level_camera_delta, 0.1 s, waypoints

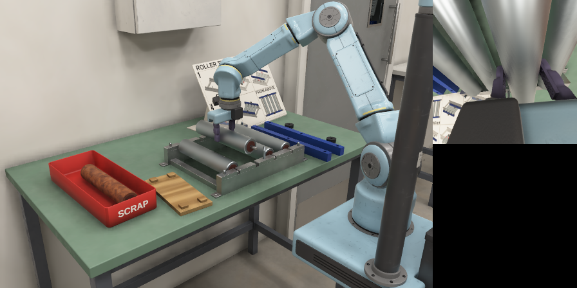R 42 480 1260, 2 100 2, -76 2 -64, 49. Base. Camera 589, 0 38 93, 100 1 0

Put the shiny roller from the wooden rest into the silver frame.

R502507502500500500491 B500500500
